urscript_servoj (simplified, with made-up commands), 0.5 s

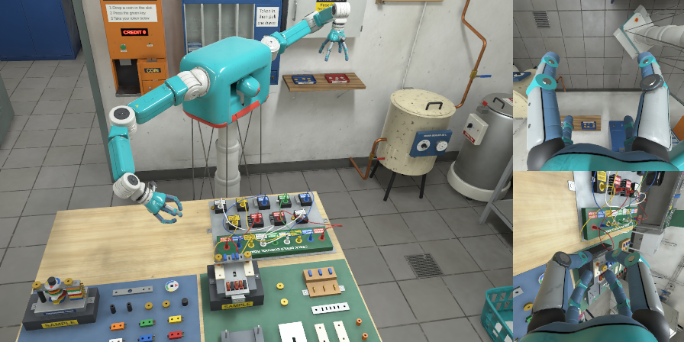R joints -27 80 9 67 139 -70 -51, 294 -657 235, 51 51 -69, 84 -15 51, 30, tips 0 -22 123, 22 0 123, 0 22 123, -22 0 123. L joints 66 96 -30 111 -64 115 -49, 327 425 534, 0 0 -100, 0 -100 0, 126, tips 0 73 123, 73 0 123, 0 -73 123, -73 0 123. Torso joints 660. Base. Camera 1132 -1393 1267, -45 66 -60, 81 59 4
right: servoj([-0.4721, 1.3933, 0.1651, 1.1718, 2.4221, -1.2181, -0.8918])
right: rq_move(194)
right: set_thumb([0.000, -0.022, 0.123])
right: set_index([0.022, 0.000, 0.123])
right: set_middle([0.000, 0.022, 0.123])
right: set_ring([-0.022, 0.000, 0.123])
left: servoj([1.1569, 1.6812, -0.5280, 1.9326, -1.1209, 2.0108, -0.8631])
left: rq_move(0)
left: set_thumb([0.000, 0.073, 0.123])
left: set_index([0.073, 0.000, 0.123])
left: set_middle([0.000, -0.073, 0.123])
left: set_ring([-0.073, 0.000, 0.123])
set_torso([0.660])
set_base([0.000, 0.000, 0.0000])

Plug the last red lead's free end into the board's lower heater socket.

right: servoj([-0.4714, 1.3931, 0.1644, 1.1756, 2.4209, -1.2149, -0.8892])
right: rq_move(193)
right: set_middle([0.000, 0.023, 0.123])
right: set_ring([-0.023, 0.000, 0.123])
set_base([0.000, 0.000, 0.0001])
